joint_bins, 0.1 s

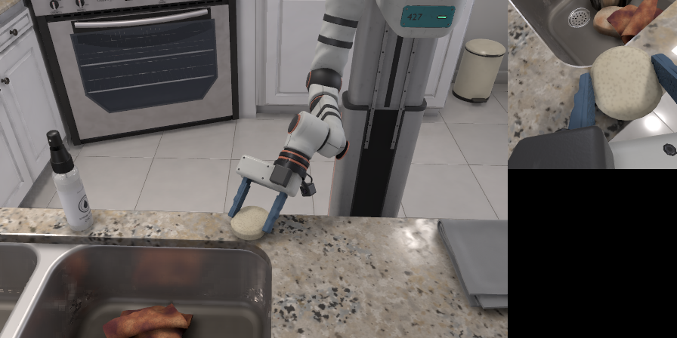R joints 6 12 88 -18 -50 38, 530 -358 22, 69 -38 -62, -48 -88 1, 67. Torso joints 878. Camera 1169 -352 650, -79 -3 -61, -4 100 0

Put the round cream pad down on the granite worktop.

126 126 136 131 126 121 175 128
